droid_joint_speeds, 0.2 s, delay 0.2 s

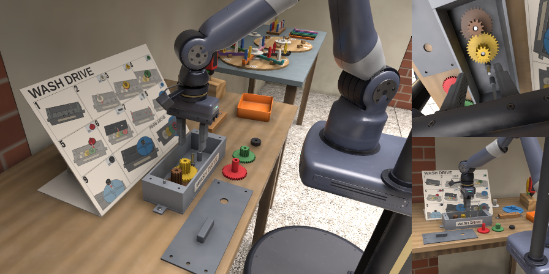R joints -39 38 85 0 58 -51, 420 296 107, 0 -1 -100, 100 0 0, 44. Torso joints 496. Base. Camera 154 855 493, 33 -79 -51, -91 -41 4

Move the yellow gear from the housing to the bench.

[-0.01, 0.23, 0.01, 0.00, -0.24, 0.01, 0.60, 0.000, 0.000, 0.000, 0.00]
